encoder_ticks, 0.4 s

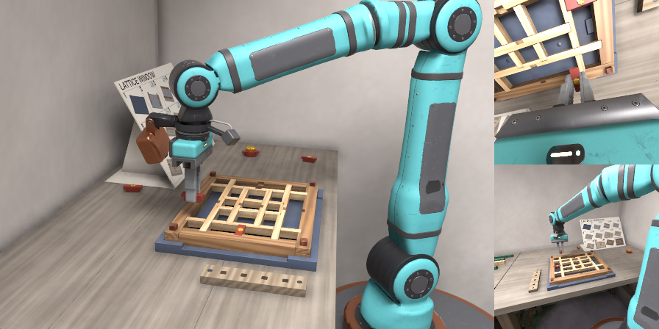R joints -21 -5 113 0 72 30, 558 188 887, 0 1 -100, 16 99 1, 13. Camera 398 1089 1264, 5 -95 -32, -100 -7 4
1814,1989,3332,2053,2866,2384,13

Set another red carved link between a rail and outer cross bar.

1906,1949,3399,2046,2844,2265,0
